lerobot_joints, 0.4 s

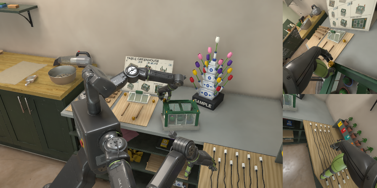R joints 90 105 -62 127 -88 78 -156, 334 -420 254, 0 0 -100, 100 0 0, 96, tips 15 -12 123, 21 106 124, 4 106 125, -13 107 122, -28 104 102. L joints 105 13 -118 52 96 -112 144, 572 232 166, 0 0 -100, 40 -92 0, 27, tips 15 -26 124, 23 -69 125, 6 -68 125, -10 -40 66, -21 -39 60. Torso joints 367. Base. Camera -181 -924 1065, 38 76 -53, 89 -45 -1
{"right_j1.pos": 90.2, "right_j2.pos": 104.7, "right_j3.pos": -62.1, "right_j4.pos": 126.7, "right_j5.pos": -87.7, "right_j6.pos": 78.5, "right_j7.pos": -156.1, "right_grip.pos": 100, "right_thumb_x.pos": 15.0, "right_thumb_y.pos": -12.1, "right_thumb_z.pos": 123.1, "right_index_x.pos": 21.1, "right_index_y.pos": 105.7, "right_index_z.pos": 124.2, "right_middle_x.pos": 4.0, "right_middle_y.pos": 106.3, "right_middle_z.pos": 125.3, "right_ring_x.pos": -12.5, "right_ring_y.pos": 106.7, "right_ring_z.pos": 121.6, "right_little_x.pos": -28.1, "right_little_y.pos": 104.4, "right_little_z.pos": 102.2, "left_j1.pos": 105.3, "left_j2.pos": 13.4, "left_j3.pos": -118.0, "left_j4.pos": 52.1, "left_j5.pos": 95.9, "left_j6.pos": -111.7, "left_j7.pos": 144.1, "left_grip.pos": 28, "left_thumb_x.pos": 15.3, "left_thumb_y.pos": -26.0, "left_thumb_z.pos": 123.8, "left_index_x.pos": 23.4, "left_index_y.pos": -68.6, "left_index_z.pos": 125.4, "left_middle_x.pos": 6.2, "left_middle_y.pos": -67.9, "left_middle_z.pos": 124.7, "left_ring_x.pos": -9.7, "left_ring_y.pos": -40.3, "left_ring_z.pos": 65.9, "left_little_x.pos": -21.4, "left_little_y.pos": -39.2, "left_little_z.pos": 59.6, "t1.pos": 367.1, "forward.pos": 0.0, "left.pos": 0.0, "turn_left.pos": 0.0}

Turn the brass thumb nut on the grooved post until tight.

{"right_j1.pos": 90.2, "right_j2.pos": 104.7, "right_j3.pos": -62.1, "right_j4.pos": 126.6, "right_j5.pos": -87.7, "right_j6.pos": 78.4, "right_j7.pos": -156.1, "right_grip.pos": 100, "right_thumb_x.pos": 14.9, "right_thumb_y.pos": -12.0, "right_thumb_z.pos": 123.1, "right_index_x.pos": 21.1, "right_index_y.pos": 105.6, "right_index_z.pos": 124.3, "right_middle_x.pos": 3.9, "right_middle_y.pos": 106.3, "right_middle_z.pos": 125.3, "right_ring_x.pos": -12.6, "right_ring_y.pos": 106.7, "right_ring_z.pos": 121.6, "right_little_x.pos": -28.2, "right_little_y.pos": 104.3, "right_little_z.pos": 102.2, "left_j1.pos": 105.5, "left_j2.pos": 14.1, "left_j3.pos": -117.6, "left_j4.pos": 54.0, "left_j5.pos": 94.9, "left_j6.pos": -110.6, "left_j7.pos": 142.5, "left_grip.pos": 21, "left_thumb_x.pos": 15.3, "left_thumb_y.pos": -29.0, "left_thumb_z.pos": 124.8, "left_index_x.pos": 23.4, "left_index_y.pos": -63.6, "left_index_z.pos": 125.3, "left_middle_x.pos": 6.2, "left_middle_y.pos": -63.9, "left_middle_z.pos": 125.7, "left_ring_x.pos": -9.7, "left_ring_y.pos": -40.3, "left_ring_z.pos": 66.0, "left_little_x.pos": -21.3, "left_little_y.pos": -39.1, "left_little_z.pos": 59.6, "t1.pos": 367.2, "forward.pos": 0.0, "left.pos": 0.0, "turn_left.pos": 0.0}
